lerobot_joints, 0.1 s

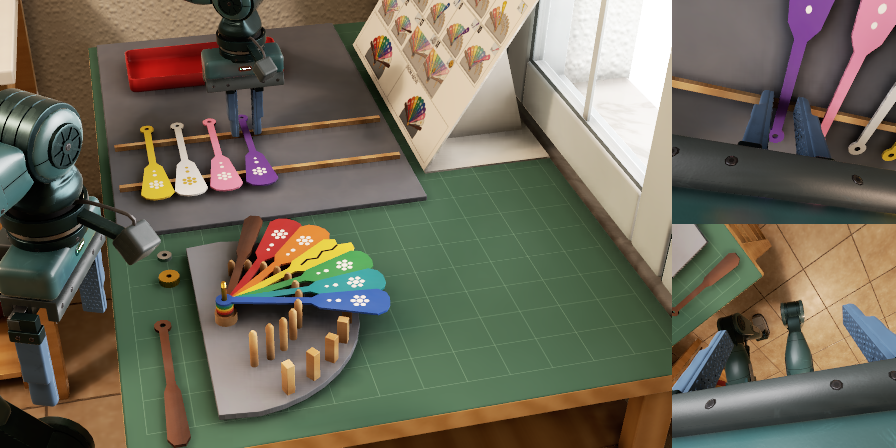R joints 108 45 -88 115 -72 98 -109, 385 -158 196, 0 0 -100, 0 -100 0, 110. L joints 88 87 -96 95 89 -82 -59, 380 517 29, 0 1 -100, -93 -38 0, 22. Torso joints 243. Base. Camera 715 -800 808, -12 81 -58, 99 15 0
{"right_j1.pos": 108.1, "right_j2.pos": 44.7, "right_j3.pos": -87.9, "right_j4.pos": 114.6, "right_j5.pos": -72.0, "right_j6.pos": 97.9, "right_j7.pos": -108.6, "right_grip.pos": 100, "left_j1.pos": 88.1, "left_j2.pos": 87.3, "left_j3.pos": -96.4, "left_j4.pos": 95.4, "left_j5.pos": 88.6, "left_j6.pos": -82.0, "left_j7.pos": -59.5, "left_grip.pos": 20, "t1.pos": 243.1, "forward.pos": 0.0, "left.pos": 0.0, "turn_left.pos": 0.0}

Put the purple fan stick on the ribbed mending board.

{"right_j1.pos": 107.8, "right_j2.pos": 44.8, "right_j3.pos": -88.0, "right_j4.pos": 114.7, "right_j5.pos": -72.3, "right_j6.pos": 97.7, "right_j7.pos": -108.6, "right_grip.pos": 100, "left_j1.pos": 89.5, "left_j2.pos": 87.4, "left_j3.pos": -94.5, "left_j4.pos": 96.3, "left_j5.pos": 89.0, "left_j6.pos": -85.3, "left_j7.pos": -58.3, "left_grip.pos": 20, "t1.pos": 245.6, "forward.pos": 0.1, "left.pos": 0.0, "turn_left.pos": 0.0}
